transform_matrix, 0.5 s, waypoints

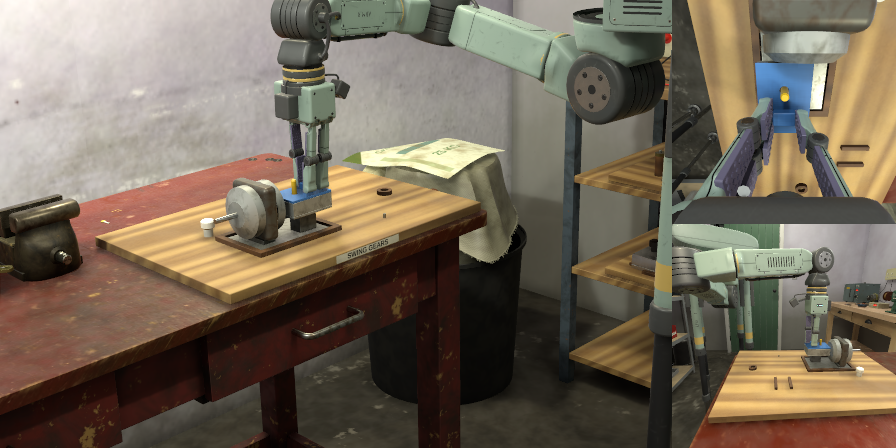R 639 233 103, 1 1 -100, 94 -35 1, 23. Base. Camera -143 1657 588, 43 -84 -33, -89 -45 -4
matrix: 0.351 0.936 0.010 0.639 0.936 -0.352 0.007 0.233 0.010 0.006 -1.000 0.103; gripper: 0.023
base: 0.000 0.000 0.000

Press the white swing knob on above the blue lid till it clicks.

matrix: 0.352 0.936 0.000 0.639 0.936 -0.352 -0.001 0.233 -0.001 0.000 -1.000 0.103; gripper: 0.035
